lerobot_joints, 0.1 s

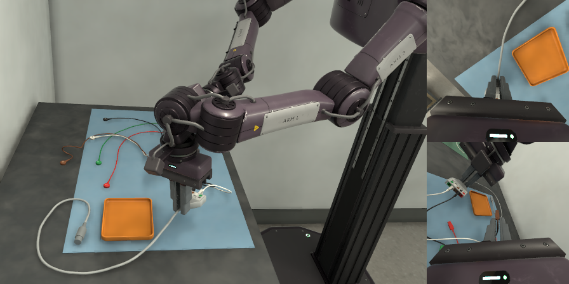R joints 51 11 -96 76 16 -26 6, 576 179 132, 71 61 -35, 59 -23 78, 8. L joints 34 8 20 57 -52 -101 81, 563 344 62, -11 2 -99, 77 -63 -10, 7. Torso joints 817. Camera 671 953 566, -21 -84 -49, -98 17 13
{"right_j1.pos": 51.1, "right_j2.pos": 11.3, "right_j3.pos": -95.9, "right_j4.pos": 76.0, "right_j5.pos": 16.2, "right_j6.pos": -26.1, "right_j7.pos": 5.8, "right_grip.pos": 7, "left_j1.pos": 34.0, "left_j2.pos": 8.0, "left_j3.pos": 20.4, "left_j4.pos": 56.7, "left_j5.pos": -51.6, "left_j6.pos": -100.6, "left_j7.pos": 81.3, "left_grip.pos": 6, "t1.pos": 817.2}

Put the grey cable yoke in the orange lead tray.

{"right_j1.pos": 52.8, "right_j2.pos": 12.2, "right_j3.pos": -99.2, "right_j4.pos": 76.4, "right_j5.pos": 19.3, "right_j6.pos": -24.6, "right_j7.pos": 0.3, "right_grip.pos": 0, "left_j1.pos": 37.2, "left_j2.pos": 7.2, "left_j3.pos": 18.7, "left_j4.pos": 53.4, "left_j5.pos": -45.2, "left_j6.pos": -103.5, "left_j7.pos": 85.8, "left_grip.pos": 0, "t1.pos": 817.2}
